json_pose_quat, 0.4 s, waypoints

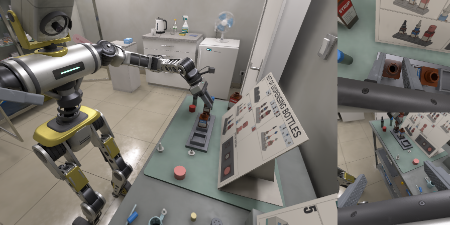R 281 -205 343, 34 78 -52, 93 -20 31, 110. L 550 350 112, 61 8 -78, 14 -99 0, 31. Camera 700 -344 525, -39 73 -56, 88 47 0
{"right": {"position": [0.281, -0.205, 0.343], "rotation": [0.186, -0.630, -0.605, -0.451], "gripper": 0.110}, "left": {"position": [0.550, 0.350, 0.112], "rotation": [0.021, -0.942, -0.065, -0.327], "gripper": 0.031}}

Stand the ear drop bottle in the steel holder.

{"right": {"position": [0.282, -0.204, 0.343]}, "left": {"position": [0.550, 0.351, 0.102], "gripper": 0.021}}
